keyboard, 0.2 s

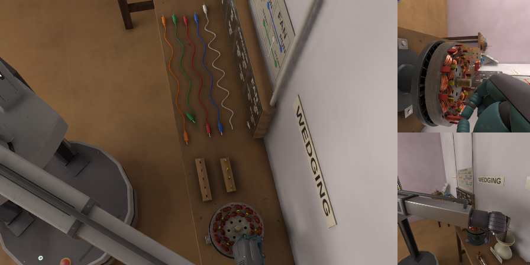R 160 1187 112, 58 70 42, -53 -6 84, 0, tips 18 39 103, 20 53 103, 6 33 76, -8 30 68, -17 31 61. Base. Camera 1342, 0 94 35, 100 0 0

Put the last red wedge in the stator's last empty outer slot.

> f4
